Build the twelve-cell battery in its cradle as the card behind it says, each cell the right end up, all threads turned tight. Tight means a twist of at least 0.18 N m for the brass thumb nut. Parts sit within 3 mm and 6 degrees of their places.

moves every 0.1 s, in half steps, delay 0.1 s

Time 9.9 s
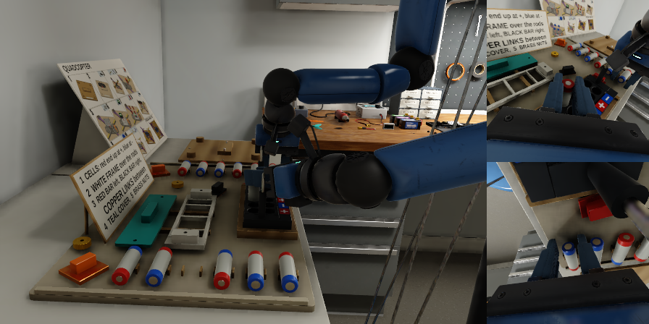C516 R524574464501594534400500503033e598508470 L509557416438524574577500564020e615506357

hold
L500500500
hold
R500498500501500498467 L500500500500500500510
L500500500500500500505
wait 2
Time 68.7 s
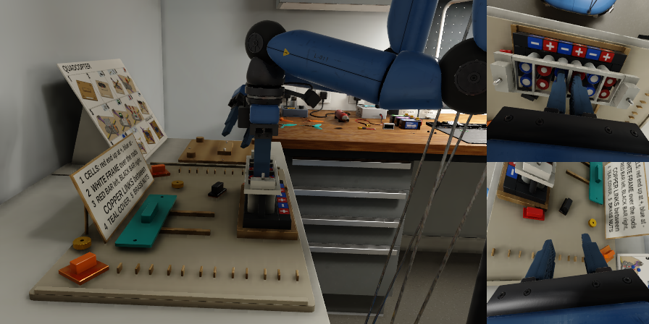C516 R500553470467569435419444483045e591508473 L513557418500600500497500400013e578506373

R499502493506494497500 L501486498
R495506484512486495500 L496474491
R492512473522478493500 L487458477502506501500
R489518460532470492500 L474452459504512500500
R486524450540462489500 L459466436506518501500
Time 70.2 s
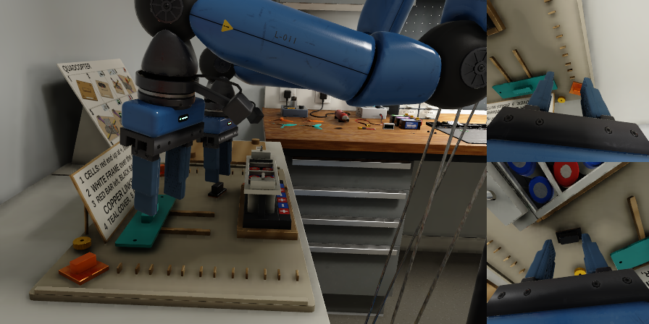C516 R492567440501600500461500408045e568503462 L477549359489599510451504413045e563503360

R500500500 L479526466497508505500
L491514486498504504500
hold
L500502500
L500500500
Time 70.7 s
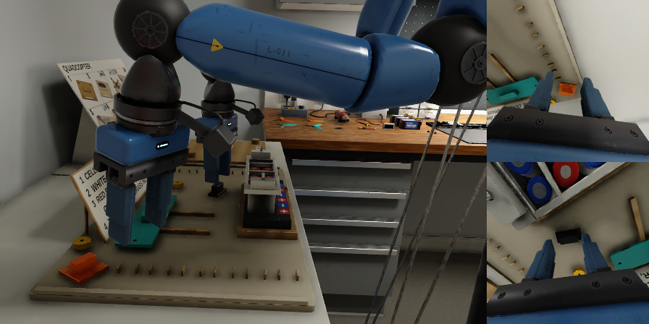C516 R492567440500600500462501407045e568503461 L473554352486598510446500416045e560502357

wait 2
R501504498
R499512497
R499520497497500501500
R501526498
R502522501500500500500
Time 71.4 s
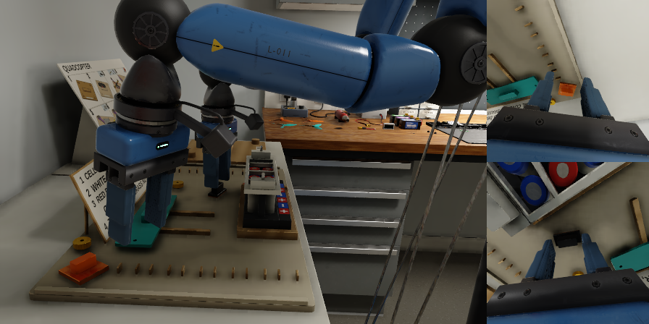C516 R492570439500600499462499407045e568503461 L473554352486598510446500416045e560502357

R500514500500500500460
R500506500500500500460
R500502500500500500460
hold
R502500501500500500468
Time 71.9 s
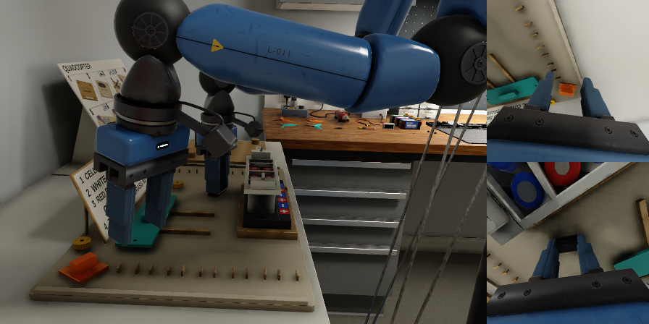C516 R491573439500600499462500407031e568503461 L473554352486598510446500416045e560502357

hold
R502496501
R504486500500506500500
R508470498500514500500
R516440495500528500500
R523414494500540500500
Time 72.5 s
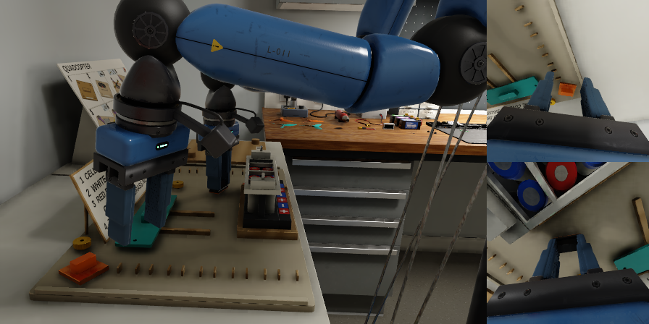C516 R492570439500600499458500409031e569503462 L473554352486598510446500416045e560502357

R532398495498550504500
R538390493496556507500
R540406492494560508500
R543434491493560510500
R543466491493560505500
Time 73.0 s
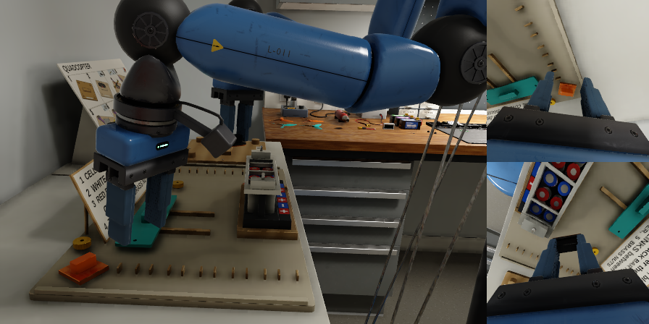C516 R501543437494600497421494439031e578506463 L473554352486598510446500416045e560502357

R540494492494560499500
R536524492498556492500
R532546492499552488500
R523550494502540488500
R517544498504528488500
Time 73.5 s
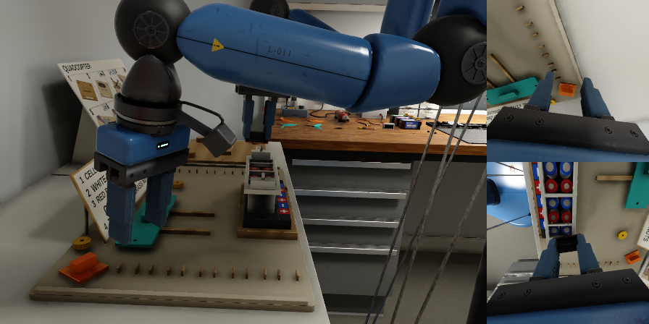C516 R512546435496600498400496493031e586508465 L473554352486598510446500416045e560502357

R510526498501516494500
R503510499
R500502500500502500500
hold
hold
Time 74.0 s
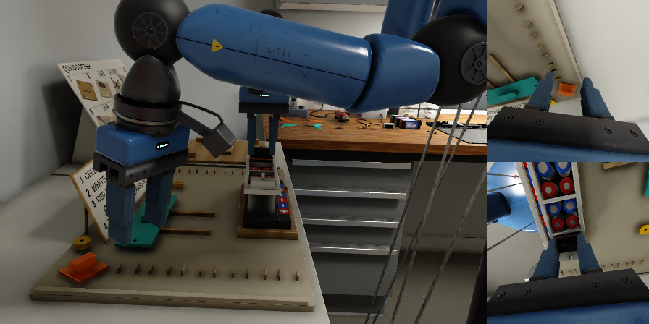C516 R514551435500600499400500504031e586508465 L473554352486598510446500416045e560502357

R500502500
R500506500500498500500
R502512501
R502514501
R500512500
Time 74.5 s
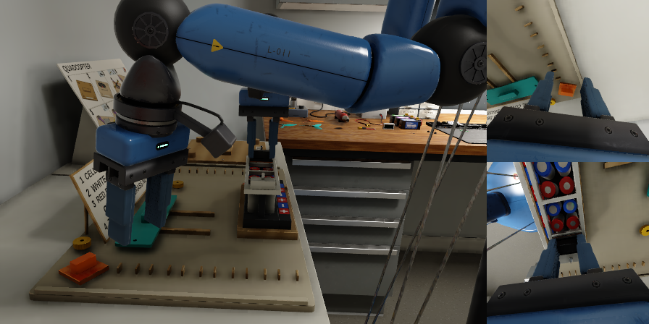C516 R514553435500600500400500503031e587508465 L473554352486598510446500416045e560502357

R500508500
hold
hold
hold
R500500500500500500510
R500500500500500500507
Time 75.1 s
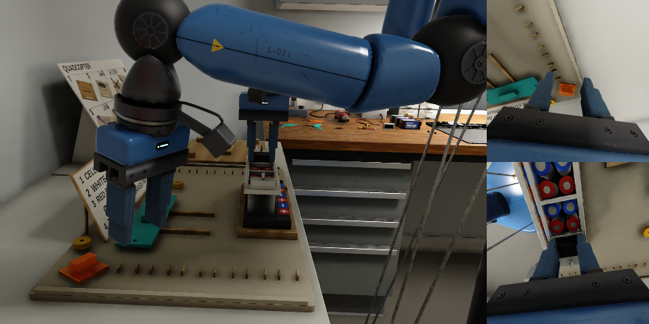C516 R514554435500600500400500503031e587508465 L473554352486598510446500416045e560502357

hold
hold
R500494500
R500486500
R500476500
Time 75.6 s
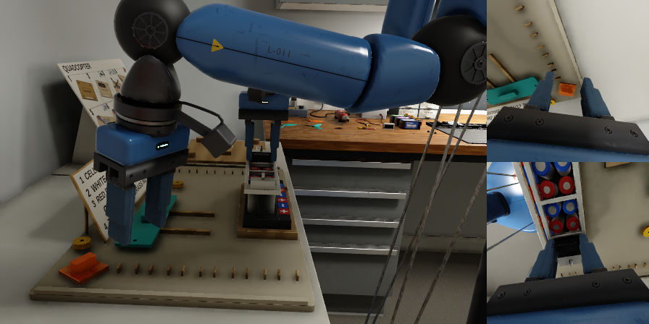C516 R514553435500600500400500503038e587508465 L473554352486598510446500416045e560502357

R500466500
R501468507496498498507
R498482517489496499500
R495494536479494500500
R491498556466490500500
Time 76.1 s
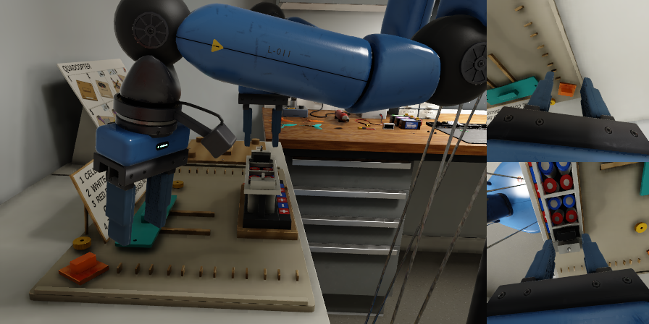C516 R513547437501600494400501501045e586508466 L473554352486598510446500416045e560502357

R491510561462488498500
R492528554469490499500
R494550537478494499500
R496570516488498501500
R500570504
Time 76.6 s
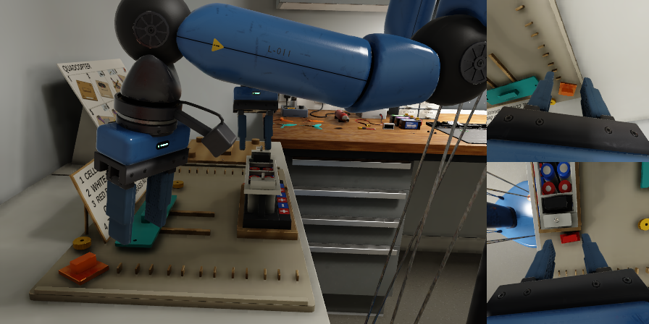C516 R511558451503594466400500493045e589508470 L473554352486598510446500416045e560502357

R502552501
R500528500
R500510500
hold
hold
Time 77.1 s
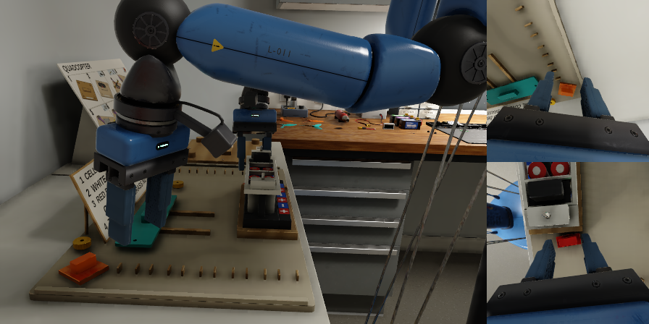C516 R511565451503594466400500493045e590508470 L473554352486598510446500416045e560502357

hold
R501504498500498500500
R501512498
R501520498
R501526498
R500524500
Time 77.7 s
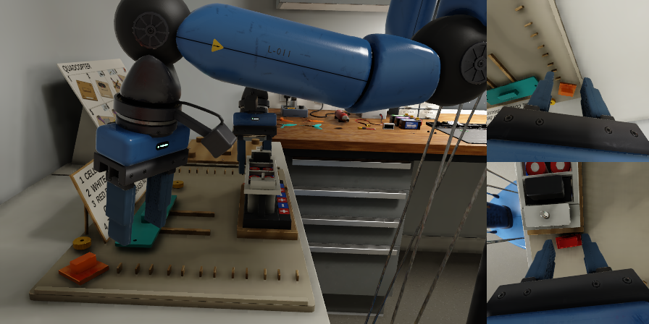C516 R511568451503594466400500492045e589508470 L473554352486598510446500416045e560502357

R500514500500500500460
R500506500500500500460
R500502500500500500460
hold
R500500500500500500468
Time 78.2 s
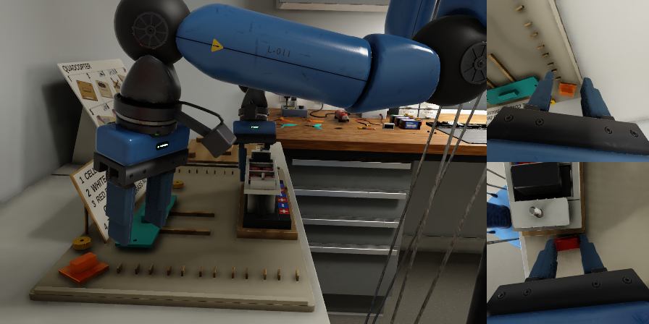C516 R511572450503594466400500492031e589508470 L473554352486598510446500416045e560502357

hold
R502496501 L497500501
R502486501 L488506505
R500470500 L476512512
R498440499499500502500 L456526524
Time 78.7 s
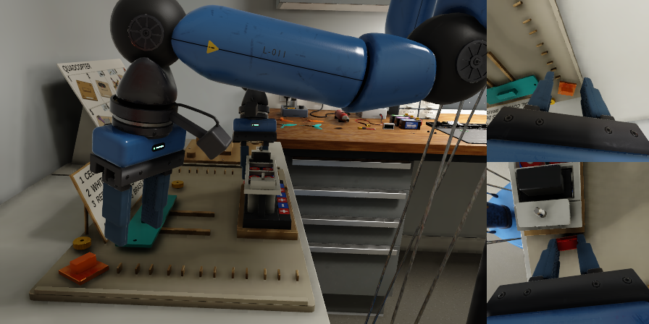C516 R512570451503594466400500492031e589508470 L471555353486598510446500416045e559501357

R499414497 L433536532
R500394496500500504500 L424540537
R501384489500500509500 L427538536
R503394470498502508500 L447526526
R502412445498504504500 L469514515
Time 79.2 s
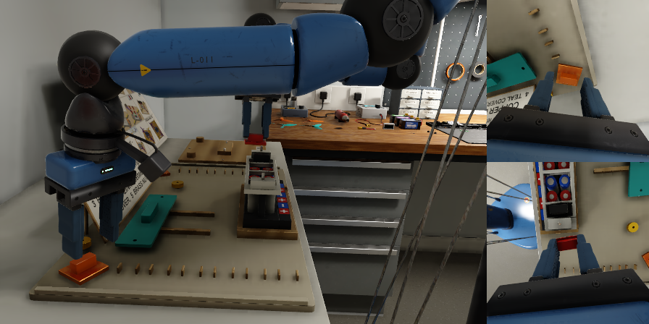C516 R511543449497594466400494492031e590508470 L453565362486599510446501416045e542492359

R505440414500506500500 L487506507
R506470390499506497500
R507506377499506493500
R504534373498508490500 L500500500
R504558386499508493500
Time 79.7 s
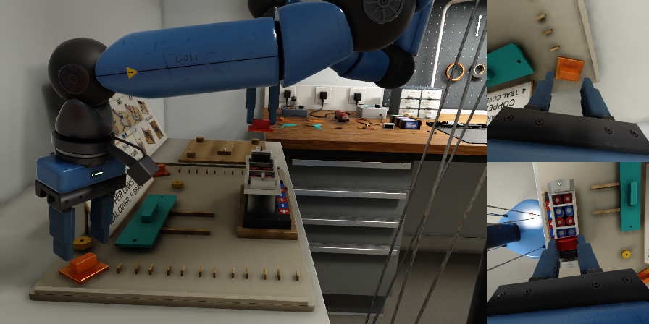C516 R513535421498594466400497498031e585507466 L451566363486598510446500416045e536488360

R504570407497506496500
R504562437498504499500
R502542462500504500500 L500498500
R500520482
R500506496
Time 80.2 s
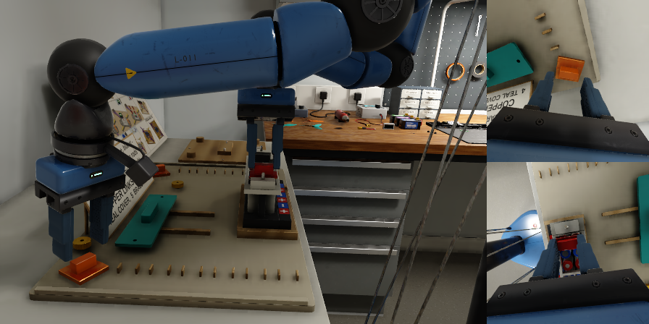C516 R513549402500594467400501503031e582507461 L450566363486598510446500416045e536488360

hold
hold
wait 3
R501500503
hold
R500500500
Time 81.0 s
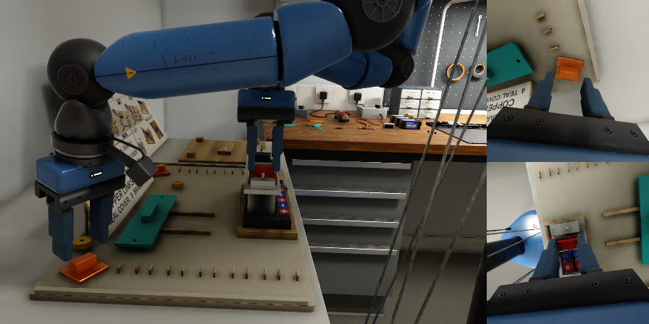C516 R513550402499594466400500503031e582507461 L450566363486598510446500416045e536488360

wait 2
R500502500497500501500 L501506498
R498506499 L503512499500502500500
R498512499 L503520499
R498514499 L501526498
R500512500 L500524500
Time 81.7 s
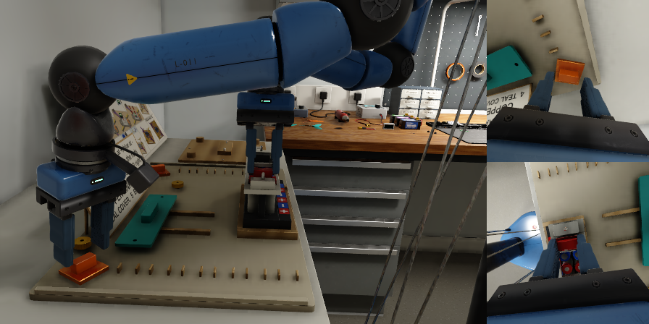C516 R513552402499594465400500503031e583507461 L451569363486598510445500416045e535486360

R500508500 L500516500
L500506500
hold
hold
R500500500500500500510 L500500500498500499460
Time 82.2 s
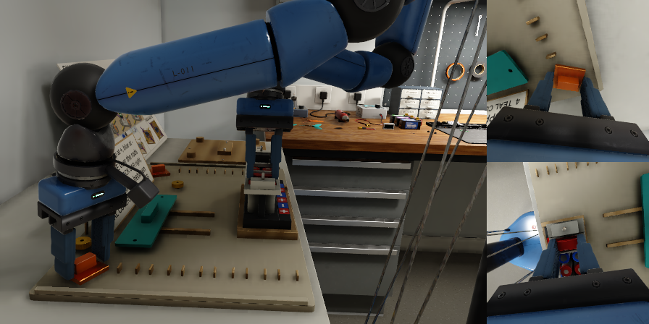C516 R513553402499594465400500503031e583507461 L451572363486598510445500416045e534485360

R500500500500500500507 L500500500498500499460
L500500500500500500460
hold
hold
L502498501500500500466
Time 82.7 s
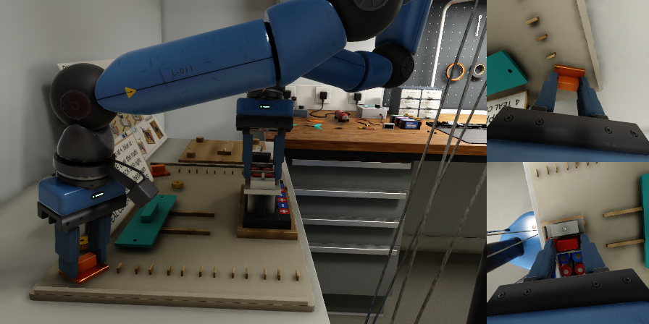C516 R513553402499594465400500503038e583507461 L451573363486599509445500416031e533485360

hold
hold
R500494500501498503500 L504492505500502500500
R500486500502492505500 L512478511500506500500
R502476501502482508500 L527460521500514500500
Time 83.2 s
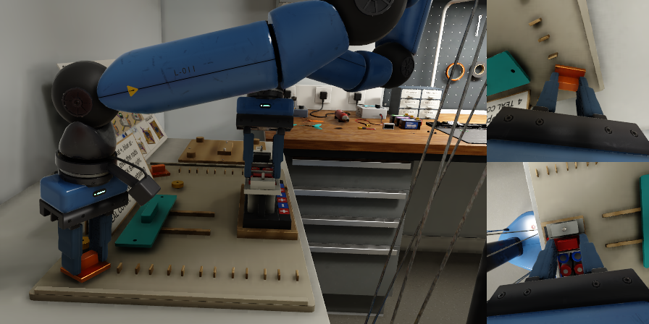C516 R513552402498594466400499502038e583507461 L451571364486599509444500417031e534486360

R501468503504472514500 L545442535500524500500
R494470508506462519500 L562434549500532500500
R484484521508452523500 L583440565501540498500
R470498536510446524489 L598450575501544498500
R454506553510444524500 L602460581501546498500
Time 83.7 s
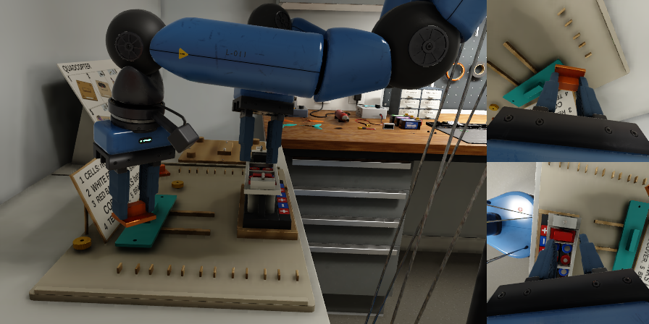C516 R509547406494595470409482462038e582507461 L471555379490599513420500439031e557500365

R441510568512444524500 L604464585501546498500
R433514580513444523500 L604464585501546498500
R426516585514444521500 L605464583501546498500
R424516589515444519500 L603466579501546498500
R424514589517444518500 L593476572501544498500
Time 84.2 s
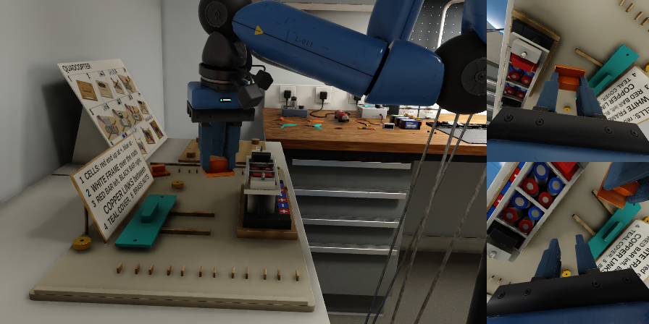C516 R490551428488596476447474419027e573505463 L499545401496599516402500479031e575506368

R424514589518442517500 L575494560501538498500
R425516587517442516500 L555514545501530498500
R424516589518442514500 L534532529500520500500
R424516589519442512500 L519538515500512500500
R426516585519442512500 L506526506
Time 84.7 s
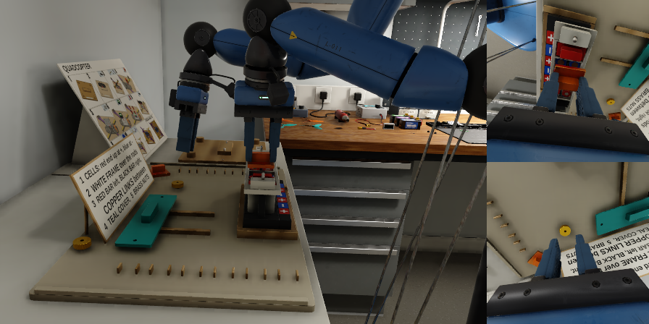C516 R469555453486598485501485401027e557499467 L513549412501599516400500503031e583507367

R431524579518444509500 L502510501
R442536567516448508500
R455540551514456507500
R471534534512470504500 L500500500
R483522518505484503500
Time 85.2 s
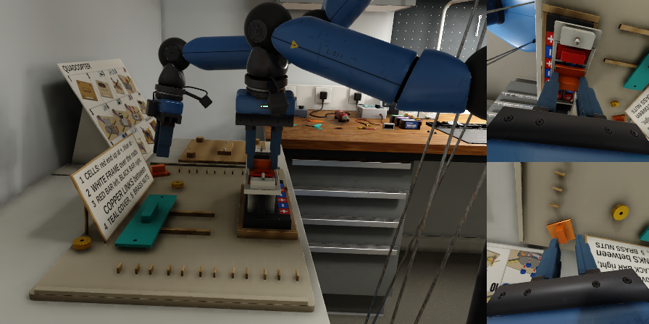C516 R455564470485598491544499410027e541489472 L513551412501599516400500504031e583508367

R493510505
R500502500502498501500
hold
hold
R500500500
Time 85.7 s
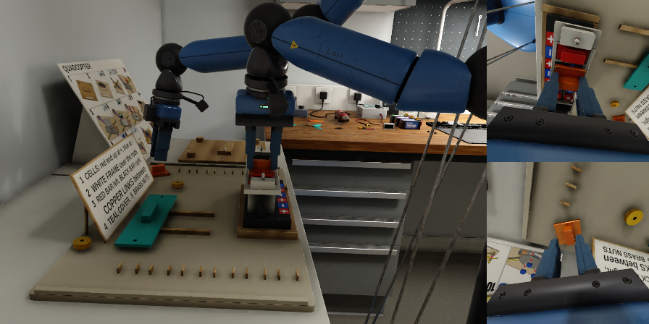C516 R454566470484598492547500412027e540488472 L513551412501599516400500504031e583508367

hold
R500502500 L502500501
R500506496 L503504499502500501500
R500514496500498500500 L501508498
R500524496 L500512500
R499526497 L500514500
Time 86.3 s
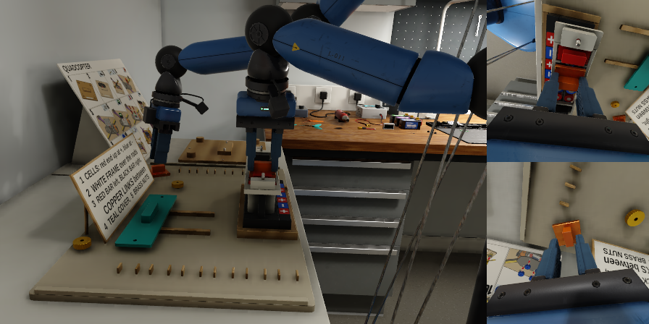C516 R454568470485598492547500412027e539488472 L513552412500599517400500504031e584508367

R501522498 L500510500
R500512500 L500506500
R500504500
hold
hold
